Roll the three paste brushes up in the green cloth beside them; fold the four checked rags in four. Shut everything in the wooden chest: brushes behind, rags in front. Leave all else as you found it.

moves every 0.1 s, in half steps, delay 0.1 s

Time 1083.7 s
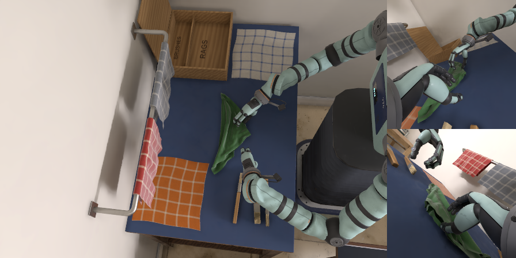C566 R518833398461586468426450455030t513518604i518561605m504561605e614814461 L525822357519591537545526415029t513482605i518441605m503440605e588805288

R494498497
R496496497
R498498496
hold
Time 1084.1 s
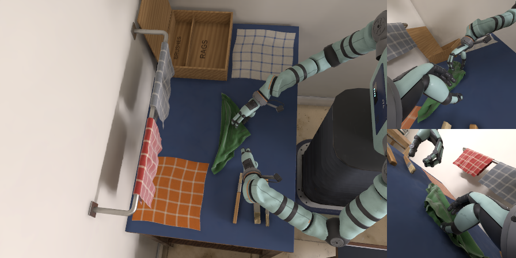C566 R516833397461586468426450455030t513518604i518561605m504561605e613814460 L525822357519591537545526415029t513482605i518441605m503440605e589805288

R500496500
hold
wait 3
R502498502 L502496502
R502498504 L502496504
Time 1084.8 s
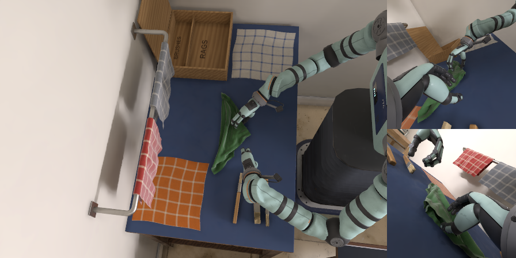C566 R516833398461586468426450455030t513518604i518561605m504561605e613814460 L525822357519591537545526415029t513482605i518441605m503440605e589805288

hold
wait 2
Rt500505500i500496500m500495500 L502498500
R500498500
R500500498t500505500i500496500m500495500
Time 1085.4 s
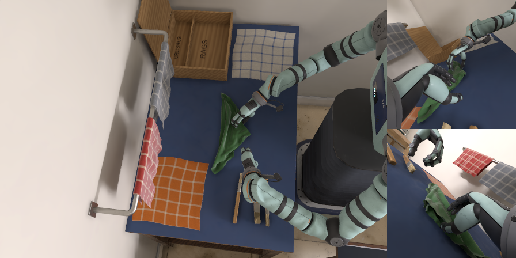C566 R516833398461586468426450455026t513520604i518559605m504559605e613814460 L525822357519591537545526415029t513482605i518441605m503440605e589805288

R500500498t500504500i500496500m500495500
R500498498t500504500i500496500m500495500
R500498498t500504500i500496500m500495500
R500498500t500504500i500496500m500495500
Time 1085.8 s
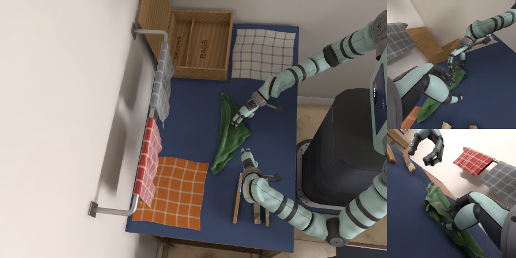C566 R516834397461586468426450455015t513525604i518554605m504552605e612814460 L525822357519591537545526415029t513482605i518441605m503440605e589805288

R500498500t500504500i500496500m500495500
R500498500t500504500i500496500m500495500
R500500500t500504500i500496500m500495500
Rt500504500i500496500m500495500
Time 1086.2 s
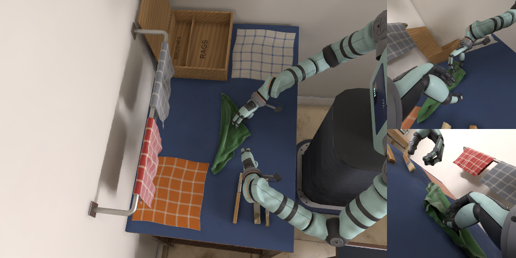C566 R515834397461586468426450455005t513530604i518549605m504547605e612814460 L525822357519591537545526415029t513482605i518441605m503440605e589805288

Rt500505500i500495500m500495500
R502496500t500505500i500495500m500495500
Rt500505500i500495500m500495500
Rt500506499i500494499
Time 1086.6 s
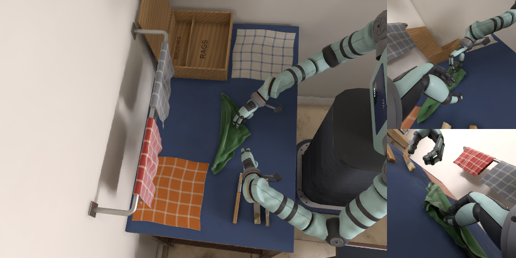C566 R515835397461586468426450455000t513533605i518545606m504541606e612814460 L525822357519591537545526415029t513482605i518441605m503440605e589805288

Rt500507499i500494498
Rt500507498m500497498
Rt500512496i499493497m500495497
Rt501515494i498490496m501494496
hold
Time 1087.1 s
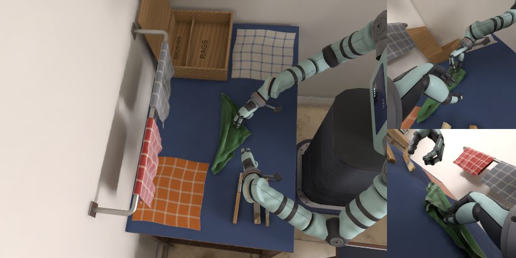C566 R515834397461586468426450455000t513535605i518544606m503539606e612814460 L525822357519591537545526415029t513482605i518441605m503440605e589805288

hold
R502494502t501516494i500489496m500494497
R500490502t501518493i500488495
R500484500
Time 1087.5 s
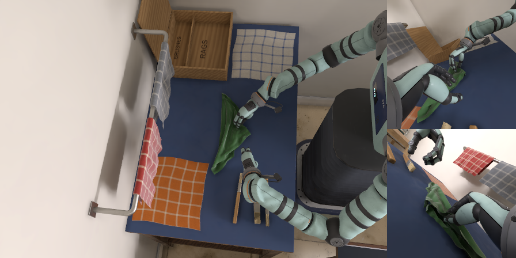C566 R515834397461586468426450455000t513534605i518543606m504539606e611814460 L525822357519591537545526415029t513482605i518441605m503440605e588805288

R498480500m500494497
R498478500t501518493
R496474501
R492472501502500498500
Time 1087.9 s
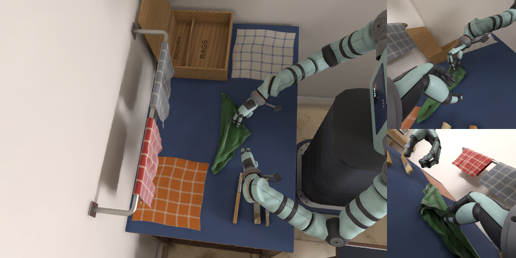C566 R514830397461586468426450455000t513536605i520543606m504539606e610813460 L525822357519591537545526415029t513482605i518441605m503440605e589805288

R488472504503500496500
R486470502503500494500
R484470502505500493500
R482470502505500493500
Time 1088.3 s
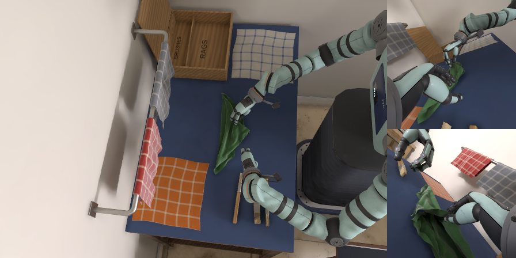C566 R511824398465589471424455454000t513536605i520543606m503539606e604810460 L525822357519591537545526415029t513482605i518441605m503440605e589805288

R484472502505500493500
R488478504503500496500
R494486503502500498500
R498492500
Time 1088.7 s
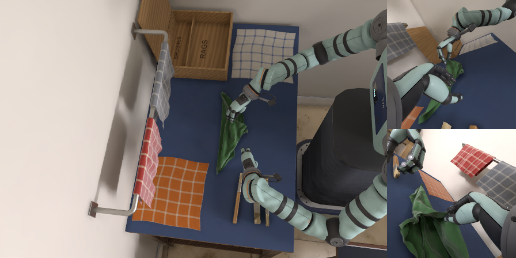C566 R508820398468591473422459453000t513536605i520543606m503539606e599807460 L525822357519591537545526415029t513482605i518441605m503440605e589805288

R500494500
hold
hold
hold
R496494502500502498500 L502496504498498500500
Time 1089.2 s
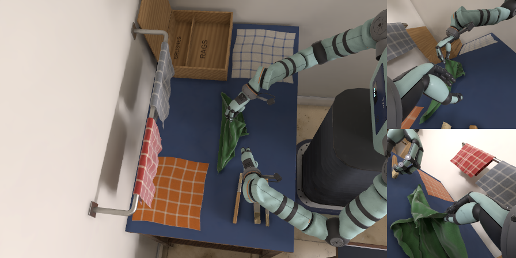C566 R507819398469591473422459453000t513536605i520543606m503539606e599807460 L525822357519591537545526415029t513482605i518441605m503440605e589805288

R490490503501502496500 L501496506498494500500
R480486505503502494500 L501498508496492501500
R471482506503504492500 L501498510492490503500
R467478508503504490500 L502496512492488503500
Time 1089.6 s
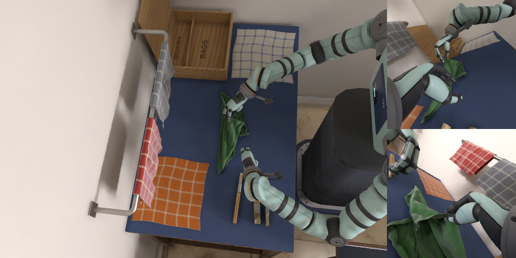C566 R504818399472593475420463454000t513536605i520543606m503539606e594804459 L525822359517592536549524416029t513482605i518441605m503440605e589805289

R463476509503504490500 L502496514492486501500
R463478509503504490500 L502496514490486501500
R463480509503504490500 L502496514492486503500
R461484509503504492500 L502496514492486503500
